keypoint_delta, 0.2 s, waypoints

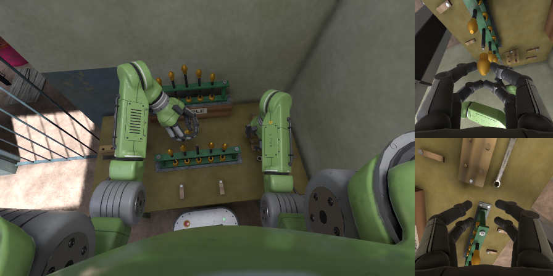R 205 729 341, -1 100 -1, 41 0 -91, 40, tips 18 -28 147, 18 28 146, -18 28 146, -18 -28 146. L -56 588 303, 52 83 -20, 35 0 94, 19, tips 19 17 146, 18 -18 146, -18 -6 142, -18 5 142. Base. Camera 889, 0 90 43, 100 0 0

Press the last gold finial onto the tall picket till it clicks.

R500500500502500495498500504i500500500m500499500r500499500 L524512490496499484506499512t500485494i500520492m500508496r500492495 B500500500
